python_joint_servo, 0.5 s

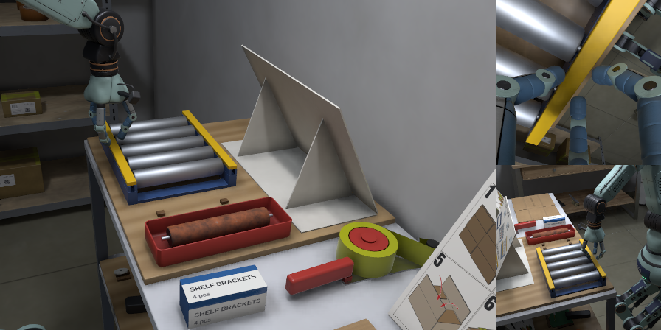R joints -19 0 112 -6 57 -158, 366 116 90, 2 -2 -100, -100 0 -2, 31, tips 0 -24 147, 21 12 147, -20 12 147. Torso joints 151. Base. Camera 182 -938 596, 41 78 -48, 90 -43 7
arm.servo_j([-0.331, -0.001, 1.959, -0.107, 0.990, -2.756])
arm.gripper.move(0.031)
arm.move_thumb(0.000, -0.024, 0.147)
arm.move_index(0.021, 0.012, 0.147)
arm.move_middle(-0.020, 0.012, 0.147)
torso.move(0.151)
base.move(0.000, 0.000, 0.000)

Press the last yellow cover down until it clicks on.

arm.servo_j([-0.309, 0.003, 1.952, -0.080, 0.994, -2.793])
arm.gripper.move(0.013)
arm.move_thumb(0.000, -0.014, 0.147)
arm.move_index(0.013, 0.008, 0.147)
arm.move_middle(-0.011, 0.006, 0.147)
